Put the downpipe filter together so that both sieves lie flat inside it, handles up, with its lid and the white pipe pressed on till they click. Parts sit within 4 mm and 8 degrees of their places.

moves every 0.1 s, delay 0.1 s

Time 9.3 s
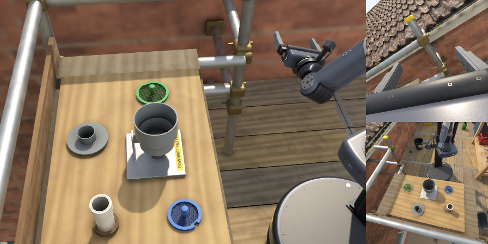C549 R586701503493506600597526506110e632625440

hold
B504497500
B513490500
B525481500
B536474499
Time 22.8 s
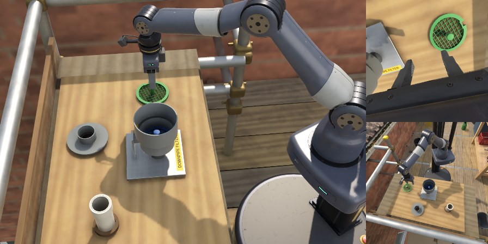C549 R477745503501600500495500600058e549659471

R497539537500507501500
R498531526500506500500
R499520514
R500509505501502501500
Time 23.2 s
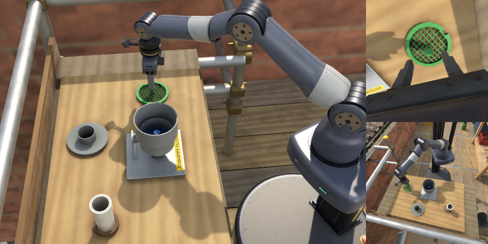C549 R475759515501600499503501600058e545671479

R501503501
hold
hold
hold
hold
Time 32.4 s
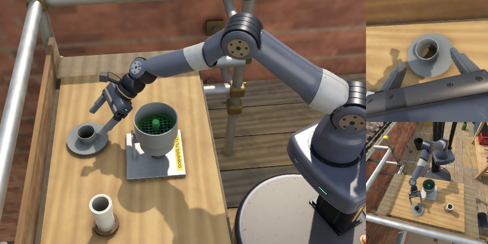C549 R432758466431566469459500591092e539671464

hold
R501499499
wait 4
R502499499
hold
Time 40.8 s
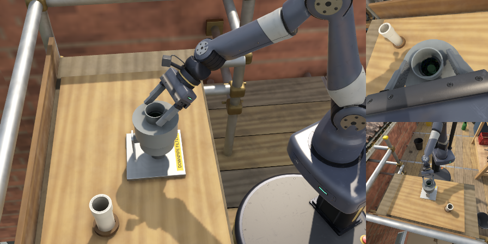C549 R480722445432565466456500590078e582628450

R487478472500493500504
R482489462500492500500
R478502454500492500500
R477513451500491500500
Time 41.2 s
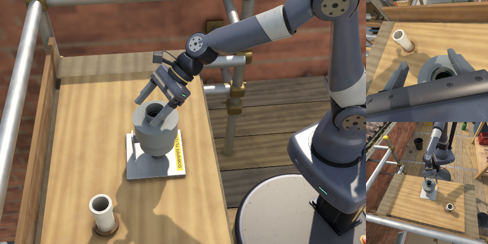C549 R473715432436566460447500585082e578630446

R477521451500491500505
R477525453500491501500
R478527455500491501500
R479530456500491500500
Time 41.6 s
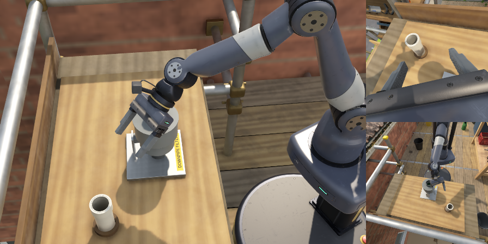C549 R463724411442566452436499577087e564638440

R481530459499491500500
R484529464499492500500
R488524474500494500500
R493515486500497501500
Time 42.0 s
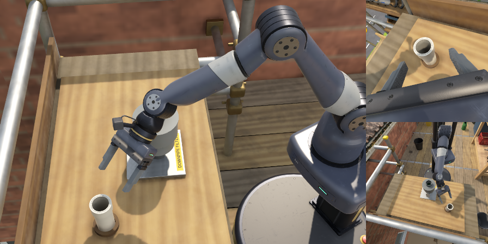C549 R455737394449566445427500568087e551649434

R497507494
hold
R501500501500500500500
R501499501
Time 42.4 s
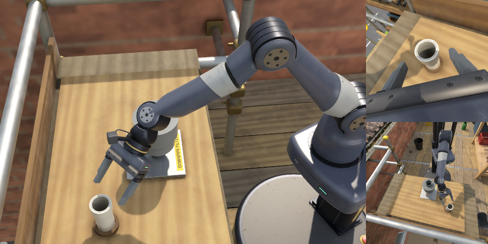C549 R453740391450566444426500567087e550651433

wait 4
R501499501
hold
R501499501
hold
hold
R498508497
R494517493
R490520487
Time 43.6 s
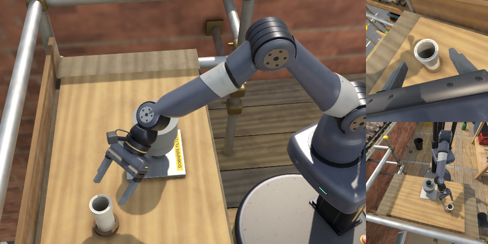C549 R452743390450566444426500567087e548654432

R487517484
R489511486
R493505492
R497501496
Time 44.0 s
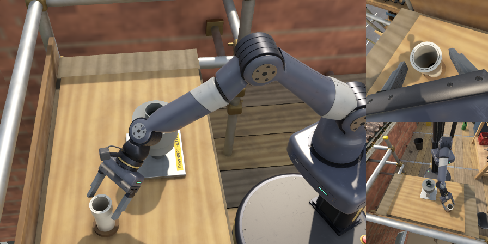C549 R447749385450566444426500567087e543660429

hold
hold
R501499501500500500462
hold
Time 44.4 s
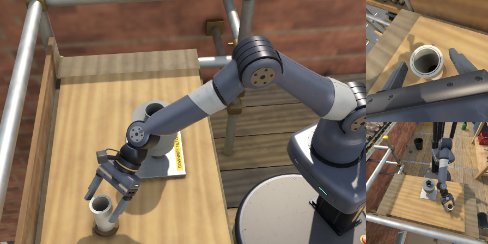C549 R447750384450566444426500567085e543661428

hold
hold
hold
hold
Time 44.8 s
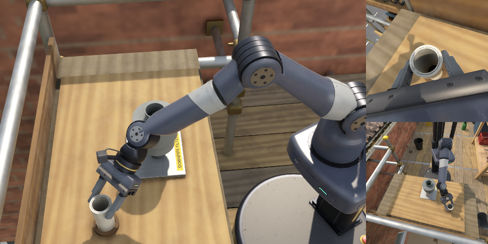C549 R446750384450566444426500567057e543661428

hold
hold
R501487501500500500490
R502473503
R508458513500501500500
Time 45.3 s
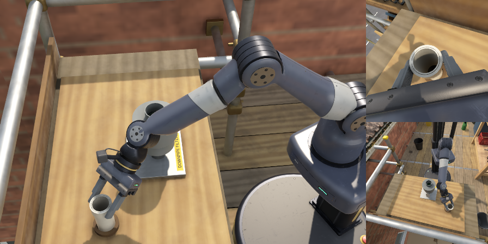C549 R446746384450566444426500567057e545658429

R514450523500502500500
R517448531499503500500
R519451535499503500500
R520453538500503500500
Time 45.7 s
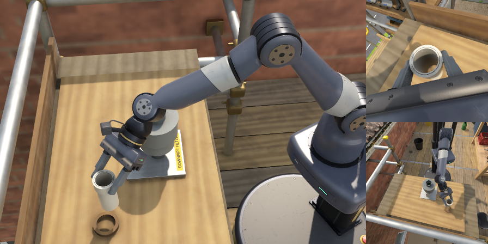C549 R452726395448566446428500570057e557643436

R521454539500503500500
R522456540500502500500
R523458541500502500500
R524460542500503500500
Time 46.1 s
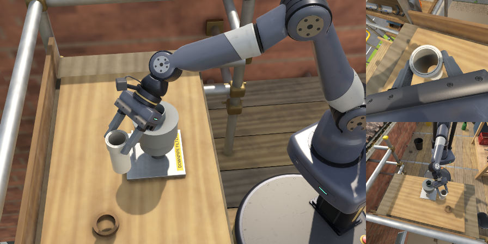C549 R462706412445566448431500572057e573633443

R525463544500503500500
R526471548500503500500
R527481550
R524490544501502500500
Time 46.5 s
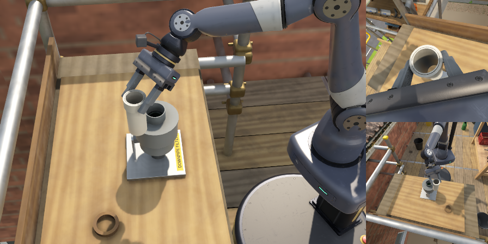C549 R473692432443565450434500575057e586627448

R519498535501502500500
R513502523
R506503513500501500500
R503502505
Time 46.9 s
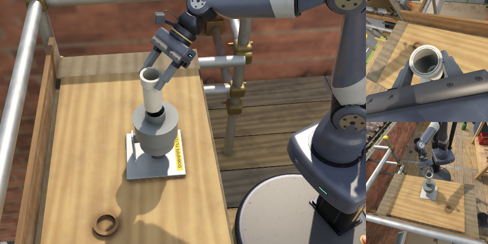C549 R481691445442566452436499577057e591625450

hold
hold
R500500500
hold
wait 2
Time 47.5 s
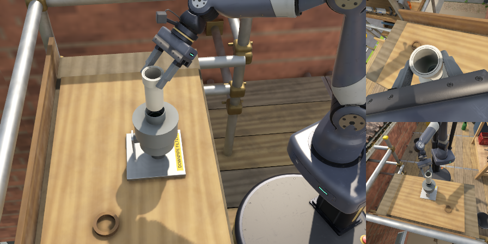C549 R481692446442566452436500577057e591625450

R500500499
hold
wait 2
R500503500
R500507500499500499500
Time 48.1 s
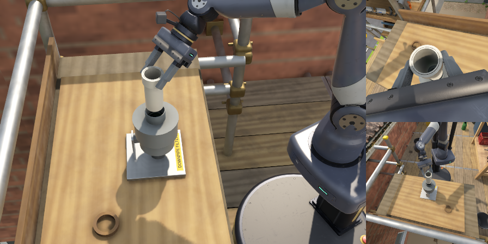C549 R481693445442566452436500577057e590625450

R500510499
R501511500
R501513500
R501515500
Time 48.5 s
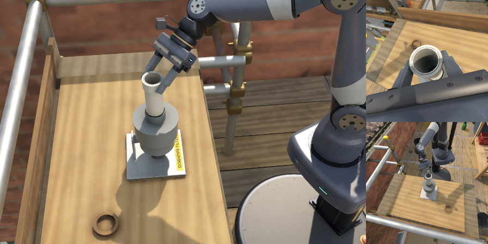C549 R481698445442566452436501577057e588626450

R501515500
R501514500
R500513499501500499500
R499513498
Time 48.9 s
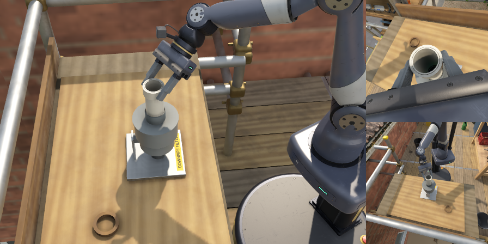C549 R480704445442566452436501577057e586627451

R499514498501500498500
R498518498502500497500
hold
hold
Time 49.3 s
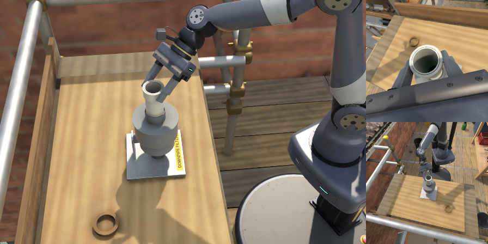C549 R480704445442566452436500577057e585627451

R499512498501500498500
R500507499501500499500
R500503499500500499500
R501499500500500500500
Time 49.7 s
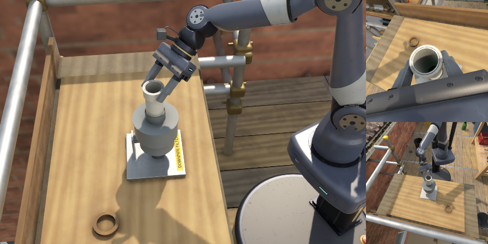C549 R480704445442566452436500577057e586627451

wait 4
R501498500
hold
hold
R501498500500500500521
hold
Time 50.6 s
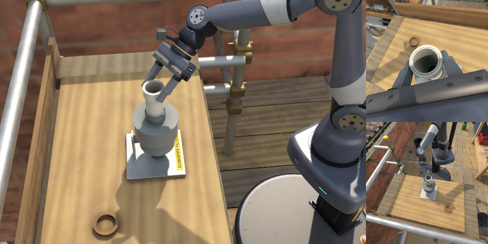C549 R481704445442566452436500577057e586627451

hold
R501500500
hold
hold
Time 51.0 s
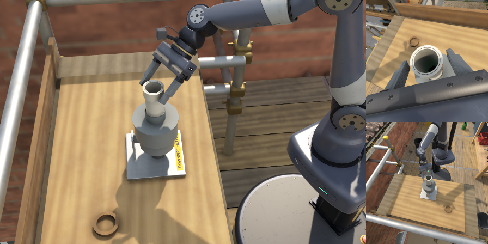C549 R481704445442566452436500577078e586627451

R504496503500500500506
R510489508
R517477514500500500518
R523466519
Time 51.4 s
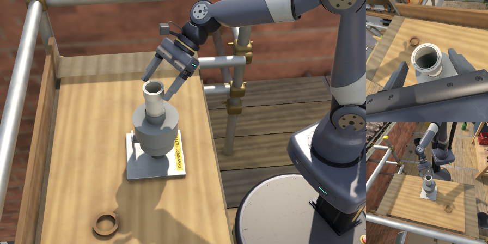C549 R485699448442566452436500577093e591625451

R525460521500500500514
R523462519
R518469515500499500505
R512481509
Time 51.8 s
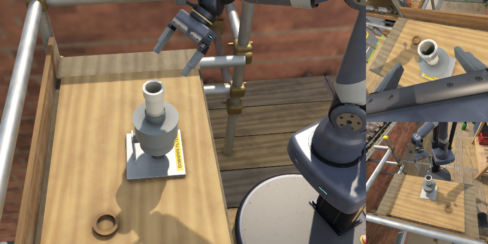C549 R494683456442566452436500577110e601623449

R506489505
R502496502
hold
hold
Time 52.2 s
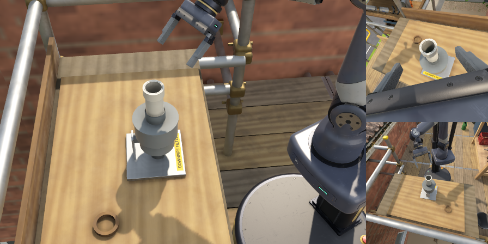C549 R496680458443566452436500577110e602623449

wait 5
R500500500
hold
hold
hold
R500500499
hold
R500500500
hold
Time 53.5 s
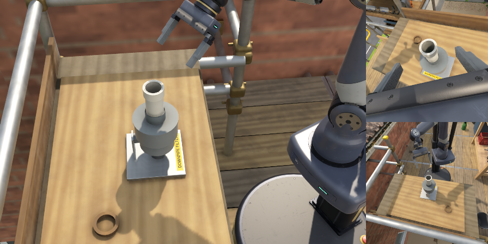C549 R496680458443566452436500577110e602623449

hold
hold
hold
hold
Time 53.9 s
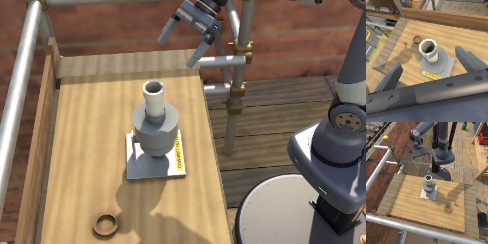C549 R496680458443566452436500577110e602623449

done
